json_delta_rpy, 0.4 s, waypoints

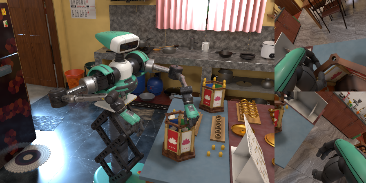R 397 -401 331, 0 0 -100, 96 26 0, 34, tips 15 22 124, 24 71 125, 6 71 125, -10 40 66, -21 39 60. L 558 -56 233, -6 0 -100, -74 67 5, 3, tips 19 -34 107, 18 -58 108, 6 -45 63, -10 -43 56, -22 -42 51. Base. Camera 1003 -1281 1031, -50 76 -40, 84 54 -2

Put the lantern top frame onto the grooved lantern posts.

{"right": {"position": {"x": -0.1, "y": 0.2, "z": 0.1}, "grip": 0.36, "thumb": {"thumb_x": 0.0, "thumb_y": -0.2, "thumb_z": 0.0}, "index": {"index_x": 0.0, "index_y": -0.1, "index_z": 0.0}, "ring": {"ring_x": 0.0, "ring_y": -0.1, "ring_z": 0.2}, "little": {"little_x": 0.7, "little_y": -0.1, "little_z": -0.5}}, "left": {"position": {"x": 0.4, "y": -0.2, "z": -9.2}, "rotation": {"roll": 0.0, "pitch": 0.1, "yaw": 0.0}, "grip": 0.00, "thumb": {"thumb_x": 1.5, "thumb_y": -17.0, "thumb_z": -9.7}, "index": {"index_x": 3.9, "index_y": 15.8, "index_z": -10.8}, "middle": {"middle_x": 0.0, "middle_y": 0.5, "middle_z": 0.3}, "ring": {"ring_x": -0.1, "ring_y": 0.6, "ring_z": 0.3}, "little": {"little_x": 0.6, "little_y": 0.5, "little_z": 0.3}}, "base": {"forward": 0.1, "left": 0.2, "turn_left": 0.0}}
